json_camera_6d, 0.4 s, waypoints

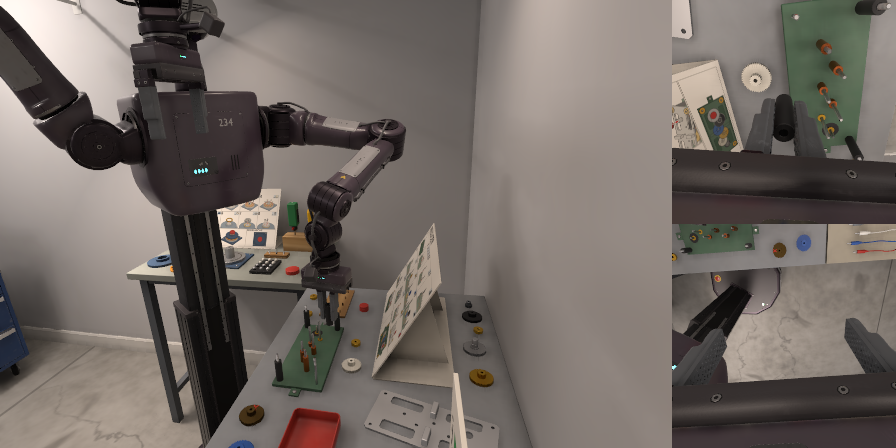R -254 -156 596, 6 95 30, -20 31 -93, 110. L -17 216 874, 5 95 30, -91 -8 40, 16. Base. Camera 622, -5 -95 -30
{"right": {"position": [-0.254, -0.156, 0.596], "rotation": [0.978, 0.010, -0.210, -0.202, 0.309, -0.929], "gripper": 0.110}, "left": {"position": [-0.017, 0.216, 0.874], "rotation": [-0.407, 0.297, -0.864, -0.912, -0.076, 0.404], "gripper": 0.016}, "base": [0.000, 0.000, 0.000]}

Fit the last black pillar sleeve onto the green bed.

{"right": {"position": [-0.253, -0.156, 0.596], "rotation": [0.978, 0.011, -0.209, -0.202, 0.309, -0.929], "gripper": 0.110}, "left": {"position": [-0.016, 0.216, 0.873], "rotation": [-0.407, 0.297, -0.864, -0.912, -0.076, 0.404], "gripper": 0.000}, "base": [-0.003, 0.007, -0.098]}
